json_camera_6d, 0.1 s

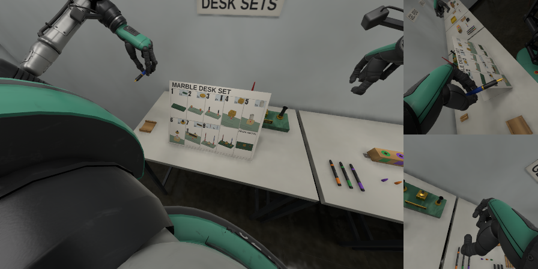R 448 -139 404, 2 64 76, 50 -67 55, 26, tips 16 18 107, 16 76 108, 6 43 75, -10 40 66, -22 39 60. L -210 -241 508, 1 65 76, -98 -15 14, 5, tips 14 -35 124, 24 -54 126, 6 -56 125, -10 -42 57, -22 -42 52. Base. Head 35 49. Camera 564, -2 -64 -77
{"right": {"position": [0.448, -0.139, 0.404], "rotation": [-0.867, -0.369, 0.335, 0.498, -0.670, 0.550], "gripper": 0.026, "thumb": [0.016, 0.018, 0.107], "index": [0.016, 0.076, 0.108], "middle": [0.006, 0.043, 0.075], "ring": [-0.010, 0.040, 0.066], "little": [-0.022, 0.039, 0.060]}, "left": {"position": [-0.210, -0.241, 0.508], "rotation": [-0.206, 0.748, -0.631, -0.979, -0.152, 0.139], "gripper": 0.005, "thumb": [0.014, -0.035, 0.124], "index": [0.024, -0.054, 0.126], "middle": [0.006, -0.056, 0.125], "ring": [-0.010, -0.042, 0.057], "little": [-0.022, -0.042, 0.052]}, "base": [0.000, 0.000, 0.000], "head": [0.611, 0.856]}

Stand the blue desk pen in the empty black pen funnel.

{"right": {"position": [0.449, -0.138, 0.404], "rotation": [-0.867, -0.371, 0.333, 0.498, -0.670, 0.551], "gripper": 0.027, "thumb": [0.016, 0.018, 0.107], "index": [0.016, 0.076, 0.108], "middle": [0.006, 0.043, 0.074], "ring": [-0.010, 0.040, 0.066], "little": [-0.021, 0.039, 0.060]}, "left": {"position": [-0.209, -0.241, 0.508], "rotation": [-0.206, 0.748, -0.631, -0.979, -0.153, 0.138], "gripper": 0.000, "thumb": [0.016, -0.043, 0.122], "index": [0.023, -0.049, 0.124], "middle": [0.006, -0.054, 0.123], "ring": [-0.010, -0.041, 0.058], "little": [-0.022, -0.041, 0.053]}, "base": [0.022, -0.054, -0.002], "head": [0.611, 0.855]}
